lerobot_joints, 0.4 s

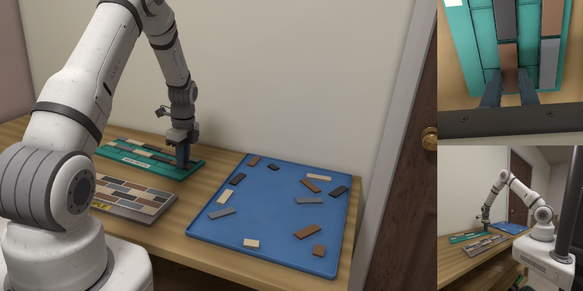R joints -8 45 98 0 37 -77, 617 77 28, 0 0 -100, 100 -10 0, 21. Torso joints 548. Base. Camera -263 -399 549, 84 34 -42, 39 -92 4
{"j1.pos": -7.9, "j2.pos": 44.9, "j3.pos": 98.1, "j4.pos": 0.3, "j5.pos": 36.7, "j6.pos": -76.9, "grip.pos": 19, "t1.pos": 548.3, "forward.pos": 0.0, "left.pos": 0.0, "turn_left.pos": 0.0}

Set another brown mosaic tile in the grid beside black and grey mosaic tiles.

{"j1.pos": -8.0, "j2.pos": 45.1, "j3.pos": 98.0, "j4.pos": -0.2, "j5.pos": 36.8, "j6.pos": -76.4, "grip.pos": 33, "t1.pos": 548.3, "forward.pos": -0.1, "left.pos": 0.0, "turn_left.pos": 0.0}
